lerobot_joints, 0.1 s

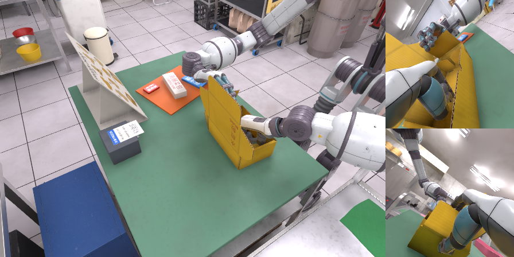R joints 26 33 -14 87 125 -76 -86, 592 -166 108, 6 80 -60, 4 60 80, 97, tips 21 -1 153, 30 116 154, 6 116 154. L joints 61 41 -78 105 53 -34 -7, 609 -25 21, 23 -14 -96, -32 92 -21, 0, tips 30 -54 100, 27 -54 151, 8 -55 93. Torso joints 552. Base. Camera 1068 398 731, -35 -60 -72, -86 52 -1
{"right_j1.pos": 25.8, "right_j2.pos": 33.5, "right_j3.pos": -14.2, "right_j4.pos": 86.7, "right_j5.pos": 124.5, "right_j6.pos": -75.8, "right_j7.pos": -85.8, "right_grip.pos": 81, "right_thumb_x.pos": 21.2, "right_thumb_y.pos": -1.4, "right_thumb_z.pos": 152.9, "right_index_x.pos": 29.9, "right_index_y.pos": 115.5, "right_index_z.pos": 154.3, "right_middle_x.pos": 5.8, "right_middle_y.pos": 115.8, "right_middle_z.pos": 154.2, "left_j1.pos": 60.9, "left_j2.pos": 40.6, "left_j3.pos": -78.3, "left_j4.pos": 105.2, "left_j5.pos": 53.0, "left_j6.pos": -33.5, "left_j7.pos": -7.1, "left_grip.pos": 0, "left_thumb_x.pos": 29.7, "left_thumb_y.pos": -54.4, "left_thumb_z.pos": 99.8, "left_index_x.pos": 26.9, "left_index_y.pos": -53.5, "left_index_z.pos": 151.2, "left_middle_x.pos": 8.1, "left_middle_y.pos": -54.6, "left_middle_z.pos": 93.4, "t1.pos": 552.1, "forward.pos": 0.0, "left.pos": 0.0, "turn_left.pos": 0.0}

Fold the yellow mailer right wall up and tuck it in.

{"right_j1.pos": 26.4, "right_j2.pos": 33.4, "right_j3.pos": -14.9, "right_j4.pos": 87.9, "right_j5.pos": 124.3, "right_j6.pos": -74.4, "right_j7.pos": -84.8, "right_grip.pos": 80, "right_thumb_x.pos": 21.4, "right_thumb_y.pos": 0.2, "right_thumb_z.pos": 153.1, "right_index_x.pos": 29.8, "right_index_y.pos": 115.7, "right_index_z.pos": 154.2, "right_middle_x.pos": 5.9, "right_middle_y.pos": 116.0, "right_middle_z.pos": 154.2, "left_j1.pos": 60.5, "left_j2.pos": 40.3, "left_j3.pos": -78.8, "left_j4.pos": 104.0, "left_j5.pos": 52.4, "left_j6.pos": -33.3, "left_j7.pos": -7.5, "left_grip.pos": 0, "left_thumb_x.pos": 30.0, "left_thumb_y.pos": -54.8, "left_thumb_z.pos": 99.7, "left_index_x.pos": 26.9, "left_index_y.pos": -51.8, "left_index_z.pos": 150.1, "left_middle_x.pos": 8.0, "left_middle_y.pos": -54.4, "left_middle_z.pos": 93.5, "t1.pos": 550.4, "forward.pos": 0.0, "left.pos": 0.0, "turn_left.pos": 0.0}
